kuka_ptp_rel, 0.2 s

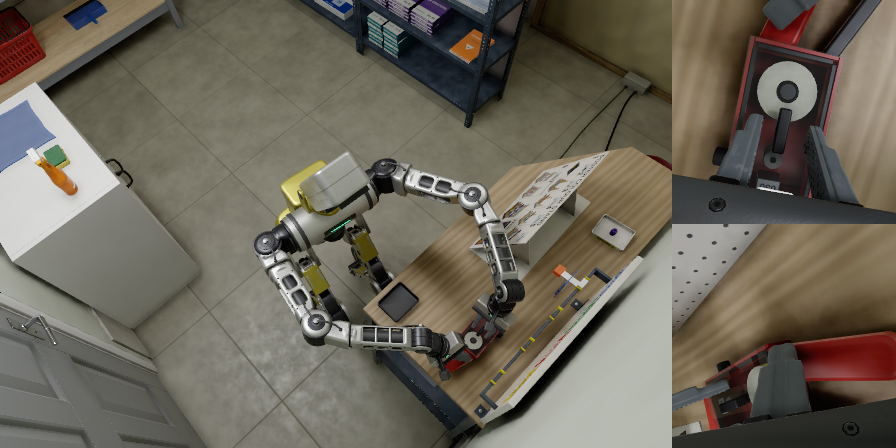R joints 93 6 -97 60 -87 44 -115, 627 89 47, 44 51 -74, -3 -81 -58, 0. L joints 105 30 -112 59 -55 74 -57, 590 181 55, 6 -33 -94, -98 -18 0, 36. Torso joints 251. Base. Camera 759 -283 1544, -43 18 -88, 55 83 -10

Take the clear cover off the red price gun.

R: GRIP(0.2)
L: PTP_REL {A1 -0.04, A2 -0.21, A3 0.06, A4 -0.41, A5 0.05, A6 0.17, A7 -0.14}
